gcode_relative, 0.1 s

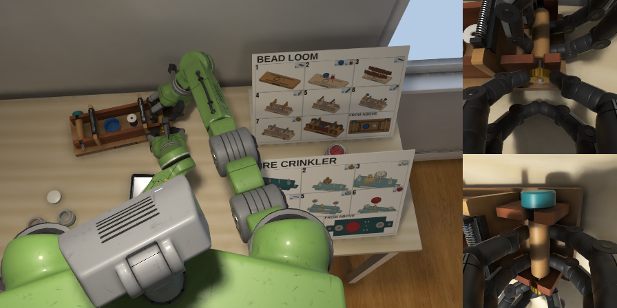R 621 79 47, -8 49 -87, 15 -85 -50, 15, tips 18 -16 145, 18 16 146, -18 15 145, -18 -16 145. L 549 68 40, 64 20 -74, 17 -98 -12, 18, tips 19 16 145, 18 -18 146, -18 -5 142, -18 5 142. Base. Camera -89 -91 1469, 37 -2 -93, -6 -100 0

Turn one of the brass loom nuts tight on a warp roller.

T1 G91 G1 X0.0 Y0.0 Z0.0 A0.0 B0.0 C0.0 S0.5
T2 G91 G1 X0.2 Y-0.1 Z-0.5 A3.4 B0.6 C0.0 S3.2
